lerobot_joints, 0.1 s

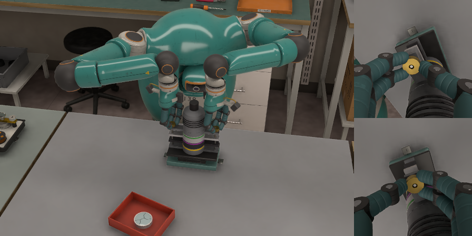R joints 96 72 -58 125 110 -95 -59, 353 -172 145, -6 5 -100, -72 69 8, 10, tips 0 -14 143, 12 12 145, -12 13 145. L joints 115 31 -74 88 -73 96 27, 418 -43 146, -5 5 -100, 57 -82 -7, 10, tips 0 15 143, 12 -13 145, -12 -12 145. Torso joints 461. Base. Camera 1516 -469 1051, -78 21 -59, 27 96 -2
{"right_j1.pos": 95.9, "right_j2.pos": 71.9, "right_j3.pos": -57.7, "right_j4.pos": 125.1, "right_j5.pos": 110.4, "right_j6.pos": -95.5, "right_j7.pos": -59.0, "right_grip.pos": 8, "right_thumb_x.pos": 0.0, "right_thumb_y.pos": -14.1, "right_thumb_z.pos": 143.4, "right_index_x.pos": 11.5, "right_index_y.pos": 12.4, "right_index_z.pos": 144.6, "right_middle_x.pos": -11.5, "right_middle_y.pos": 13.4, "right_middle_z.pos": 144.7, "left_j1.pos": 115.3, "left_j2.pos": 30.6, "left_j3.pos": -73.9, "left_j4.pos": 87.6, "left_j5.pos": -73.2, "left_j6.pos": 95.7, "left_j7.pos": 27.1, "left_grip.pos": 8, "left_thumb_x.pos": 0.0, "left_thumb_y.pos": 14.7, "left_thumb_z.pos": 143.4, "left_index_x.pos": 11.5, "left_index_y.pos": -13.0, "left_index_z.pos": 145.1, "left_middle_x.pos": -11.5, "left_middle_y.pos": -12.1, "left_middle_z.pos": 145.1, "t1.pos": 461.5, "forward.pos": 0.0, "left.pos": 0.0, "turn_left.pos": 0.0}

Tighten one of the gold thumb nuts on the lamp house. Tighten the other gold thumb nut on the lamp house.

{"right_j1.pos": 96.1, "right_j2.pos": 71.9, "right_j3.pos": -57.7, "right_j4.pos": 125.1, "right_j5.pos": 110.5, "right_j6.pos": -95.5, "right_j7.pos": -58.7, "right_grip.pos": 0, "right_thumb_x.pos": 0.0, "right_thumb_y.pos": 15.7, "right_thumb_z.pos": 125.5, "right_index_x.pos": 11.5, "right_index_y.pos": -9.0, "right_index_z.pos": 134.4, "right_middle_x.pos": -11.5, "right_middle_y.pos": -10.1, "right_middle_z.pos": 133.6, "left_j1.pos": 115.2, "left_j2.pos": 30.7, "left_j3.pos": -73.8, "left_j4.pos": 87.9, "left_j5.pos": -73.2, "left_j6.pos": 95.6, "left_j7.pos": 27.2, "left_grip.pos": 0, "left_thumb_x.pos": 0.0, "left_thumb_y.pos": -15.9, "left_thumb_z.pos": 125.8, "left_index_x.pos": 11.5, "left_index_y.pos": 11.4, "left_index_z.pos": 133.4, "left_middle_x.pos": -11.5, "left_middle_y.pos": 12.1, "left_middle_z.pos": 133.1, "t1.pos": 461.5, "forward.pos": 0.0, "left.pos": 0.0, "turn_left.pos": 0.0}
